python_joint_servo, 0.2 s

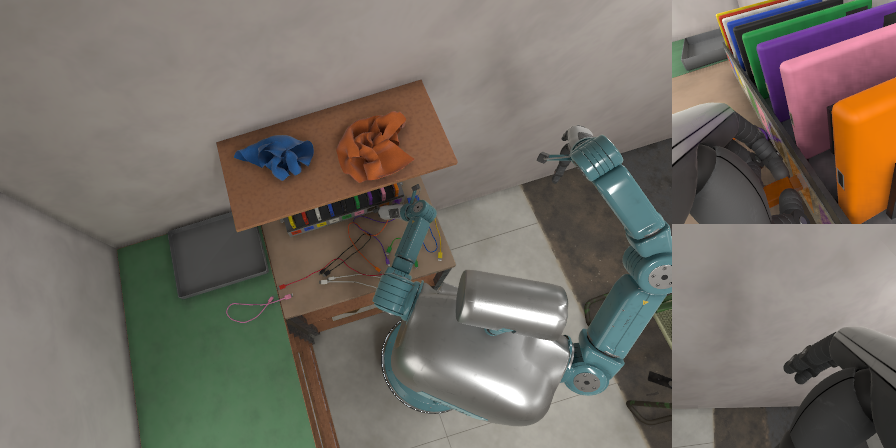R joints 136 6 -80 62 -90 102 -124, 472 -23 654, 0 0 -100, 100 0 0, 96, tips 15 -12 123, 21 106 124, 4 106 125. L joints 14 4 -2 83 -43 -96 133, 430 407 26, 38 31 -87, 59 -81 -3, 4, tips 18 -33 106, 19 -59 108, 6 -45 63. Torso joints 408. Base. Camera -167 205 1653, 27 21 -94, 39 -92 -9
right.servo_j([2.374, 0.112, -1.397, 1.074, -1.571, 1.781, -2.172])
right.gripper.move(0.096)
right.move_thumb(0.015, -0.012, 0.123)
right.move_index(0.021, 0.106, 0.124)
right.move_middle(0.004, 0.106, 0.125)
left.servo_j([0.251, 0.068, -0.033, 1.441, -0.754, -1.678, 2.316])
left.gripper.move(0.004)
left.move_thumb(0.018, -0.033, 0.106)
left.move_index(0.019, -0.059, 0.108)
left.move_middle(0.006, -0.045, 0.063)
torso.move(0.408)
base.move(0.000, 0.000, 0.000)

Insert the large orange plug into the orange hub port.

right.servo_j([2.373, 0.109, -1.398, 1.070, -1.572, 1.780, -2.175])
left.servo_j([0.291, 0.060, -0.019, 1.390, -0.764, -1.693, 2.342])
left.gripper.move(0.000)
left.move_thumb(0.019, -0.043, 0.102)
left.move_index(0.020, -0.048, 0.103)
